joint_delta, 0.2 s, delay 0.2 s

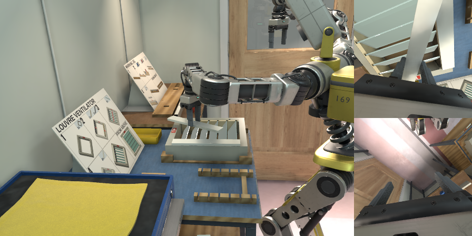R joints 141 51 -107 94 -57 111 -135, 381 -269 347, 0 0 -100, 0 100 0, 110. L joints 111 69 -108 108 98 -90 43, 408 331 119, 0 1 -100, -9 100 1, 38. Torso joints 355. Base. Camera -426 1225 609, 67 -65 -36, -71 -70 -6

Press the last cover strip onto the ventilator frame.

R500501500500500500500500 L465353524474518533792462 B500500500
